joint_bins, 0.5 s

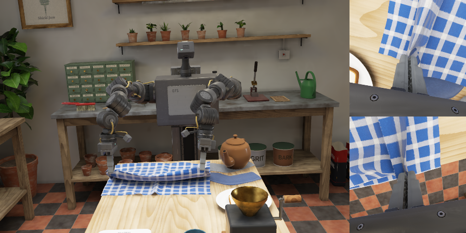R joints 107 12 -141 39 -63 44 -147, 726 -331 939, 12 0 -99, 99 0 12, 3. L joints 106 -12 -141 35 -48 45 -115, 746 47 942, 24 -13 -96, -97 -1 -24, 2. Torso joints 650. Camera 2132 -11 1501, -97 -3 -24, -2 100 -5

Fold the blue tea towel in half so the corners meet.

106 125 128 108 154 120 136 12 103 127 124 108 150 111 130 0 128
